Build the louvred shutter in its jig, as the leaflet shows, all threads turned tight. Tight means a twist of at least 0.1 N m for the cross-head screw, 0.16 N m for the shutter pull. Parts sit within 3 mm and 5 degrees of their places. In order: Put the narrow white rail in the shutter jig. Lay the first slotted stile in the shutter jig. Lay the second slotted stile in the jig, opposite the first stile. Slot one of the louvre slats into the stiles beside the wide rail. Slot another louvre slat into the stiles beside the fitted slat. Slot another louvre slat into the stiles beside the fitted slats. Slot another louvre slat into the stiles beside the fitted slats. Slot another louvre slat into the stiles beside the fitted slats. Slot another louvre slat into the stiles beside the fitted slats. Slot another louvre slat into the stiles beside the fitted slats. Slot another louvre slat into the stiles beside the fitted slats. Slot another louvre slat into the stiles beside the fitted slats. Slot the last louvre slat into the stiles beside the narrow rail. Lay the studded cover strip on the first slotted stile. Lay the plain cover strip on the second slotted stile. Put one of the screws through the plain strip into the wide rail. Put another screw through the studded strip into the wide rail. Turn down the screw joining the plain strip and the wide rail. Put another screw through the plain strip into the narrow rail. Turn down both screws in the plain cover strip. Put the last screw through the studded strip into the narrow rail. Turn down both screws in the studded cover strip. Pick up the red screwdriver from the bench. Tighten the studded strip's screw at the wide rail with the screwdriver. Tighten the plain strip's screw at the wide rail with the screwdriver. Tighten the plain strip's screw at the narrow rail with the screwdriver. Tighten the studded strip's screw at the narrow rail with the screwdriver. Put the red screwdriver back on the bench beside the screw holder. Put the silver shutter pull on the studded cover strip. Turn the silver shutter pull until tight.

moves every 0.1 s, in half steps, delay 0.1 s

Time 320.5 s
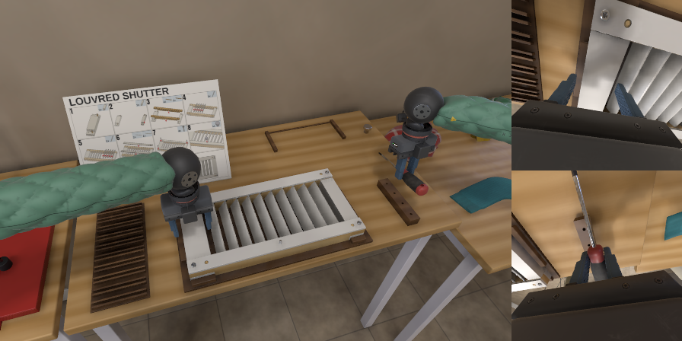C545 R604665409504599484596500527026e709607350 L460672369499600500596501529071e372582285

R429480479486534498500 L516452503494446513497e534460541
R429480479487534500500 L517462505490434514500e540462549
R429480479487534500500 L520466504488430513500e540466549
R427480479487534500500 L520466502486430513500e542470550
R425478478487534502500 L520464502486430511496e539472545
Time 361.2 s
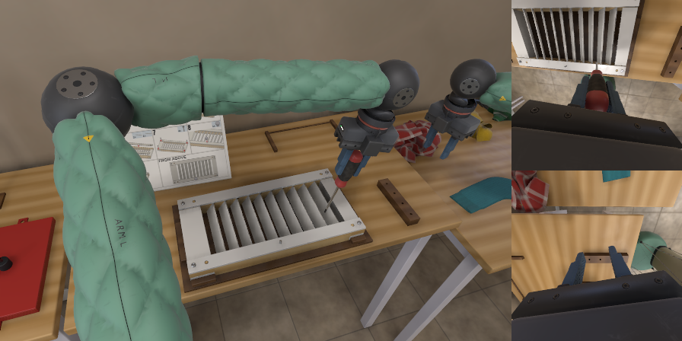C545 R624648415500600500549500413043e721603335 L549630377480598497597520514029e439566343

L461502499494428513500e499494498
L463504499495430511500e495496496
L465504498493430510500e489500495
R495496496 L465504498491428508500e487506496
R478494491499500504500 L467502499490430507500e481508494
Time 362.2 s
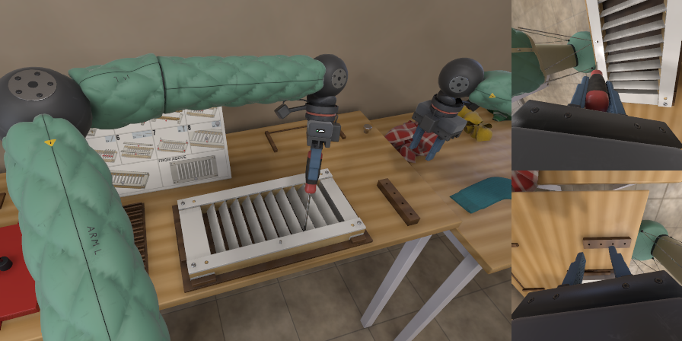C545 R610646412491600495547500411043e717601340 L531634377496590457508543590029e426563336

R390482470489508522500 L474502503488430497500e453516476
R386482469489508522500 L474502505488428497500e448516470
R386484471489506522500e454490551 L471502506489428495500e444518465
R386482471491506524500e454492549 L471504508490428493500e441518460
R386480471491508524500 L472504509490428491500e438518455
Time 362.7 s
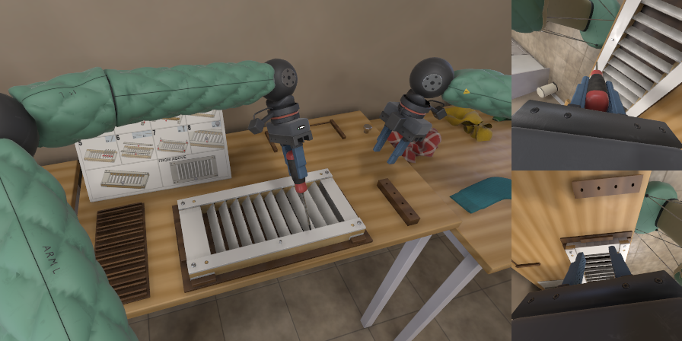C545 R581643405472595487541499409043e707598352 L524635379528585455454553571029e411565326

R389482472491508522500 L474502511493430490500e441514452
R389482474491506522500 L473502513495430488500
R388482471491506524500 L469502514495430488500e434540447
R388482471493508525500 L469502514495434488500
R391482474493508523500 L471502514497438489500
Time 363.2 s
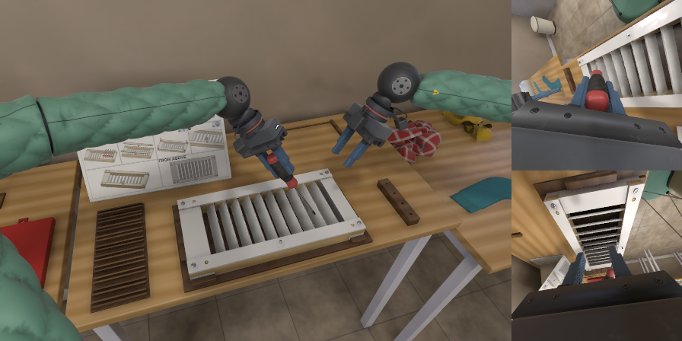C545 R548638397450584481534500406043e693598365 L516637384561577483425563521029e389571306

R401484475494506521500 L476500512501446490500
R411484478494506519500e447506539 L479498508503454490500e478488462
R428486481495504517500e453504532 L484498506500464494500
R444488486496504513500e465508525 L486498506499472496500
R458492488497504510500 L488500505501478496500
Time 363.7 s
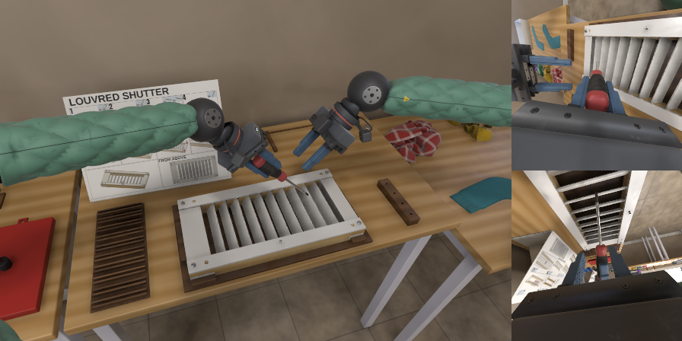C545 R524635392436574480529500404043e682598374 L510638387569572511429569488029e384566295

R467492490498502508500 L488498505503480497500
R483494495 L494498500501488498500
R495496496
hold
hold
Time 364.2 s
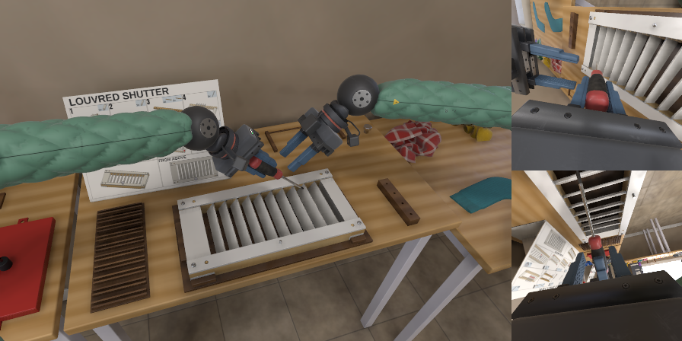C545 R518634391432571480528499404043e679599375 L508638388568571519432571480029e383563293

hold
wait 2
R487512494
R476526491502502501500
R468534489
R468532489
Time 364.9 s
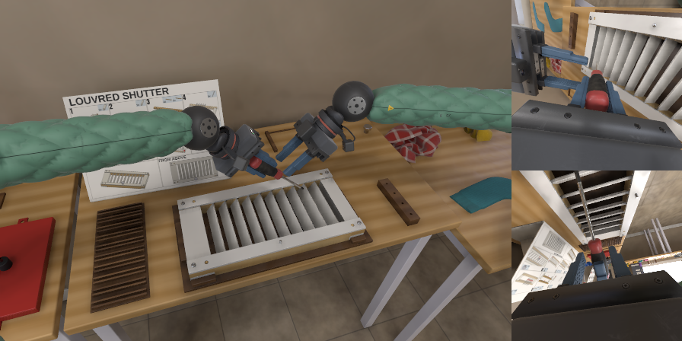C545 R515638390432571481527500404043e677599377 L508638388568571519432571480029e383563293

R474526490
R481516492
hold
R499498496
hold
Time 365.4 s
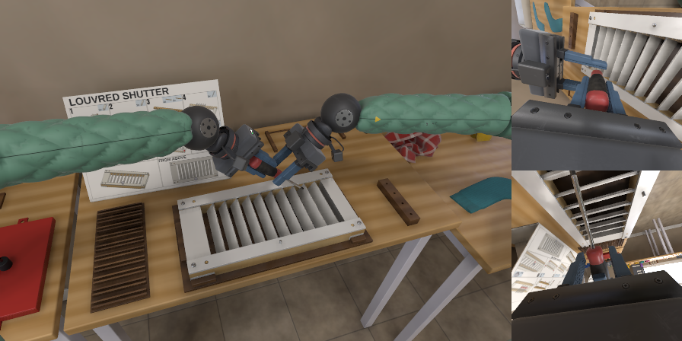C545 R510644388432571481527500404043e672601380 L508638388568571519432571480029e383563293

R499498498500500500460
R499498498500500500460
R501498498500500500460
hold
R501496496500500500473
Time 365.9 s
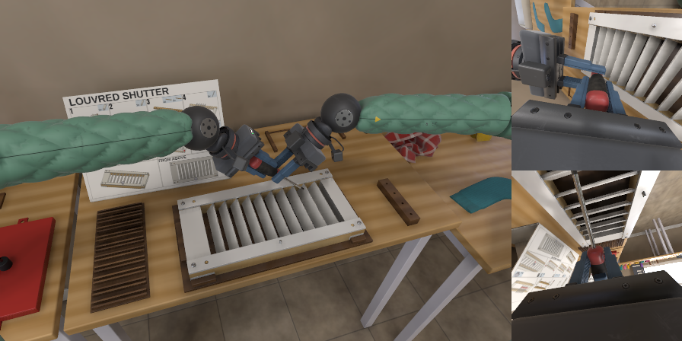C545 R510644388432570481527500404027e672601380 L508638388568571519432571480029e383563293

hold
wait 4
L499498498502498501521
hold
hold
hold
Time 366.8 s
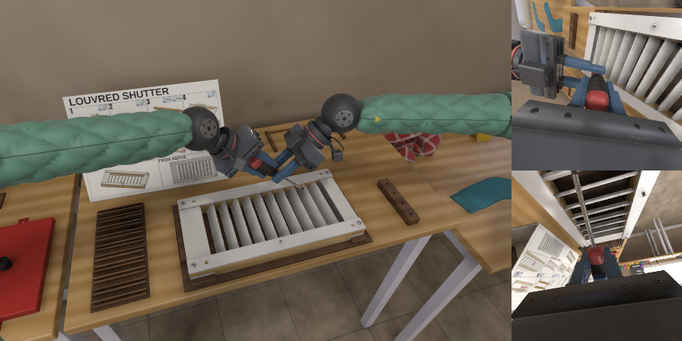C545 R510644388432571481527500404026e672601380 L508638388568571520432571481041e383563293

hold
hold
L493488496
L478474491
L460456486
L445440482e473510457
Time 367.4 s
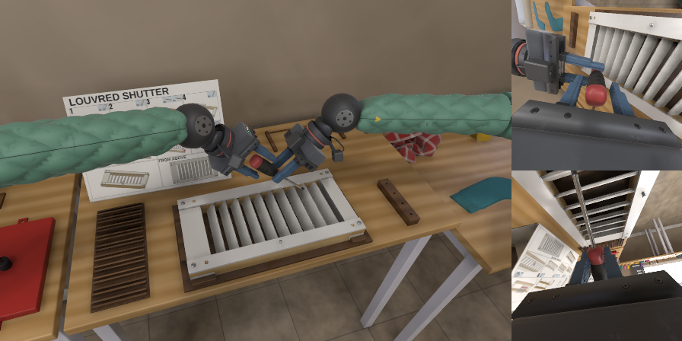C545 R510644388432570481527500404026e672601380 L505635387568571520432571480050e382563290

L430442477499498502500e471502443
L414460473498492508500e471496435
R509500498501496498500 L405486468494486515500e469510437
R523504500501488496500 L399508466492482519500e470518439
R540508505502480492500 L397524468491480522500
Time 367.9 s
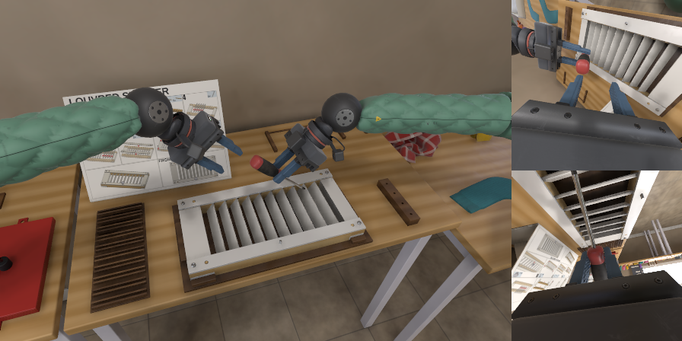C545 R511644388433571479529500404026e673601379 L483626380561576523429565473050e373563272

R558512509505474491500 L397524468489478522500e478516448
R570514510505468489500 L396524465489478524500e475528449
R574514509506466487500 L398526464489478522500e476540455
R574514509508466488500 L398526464487478521500e477540458
R576514512508466488500 L396526463486478521500e482532461
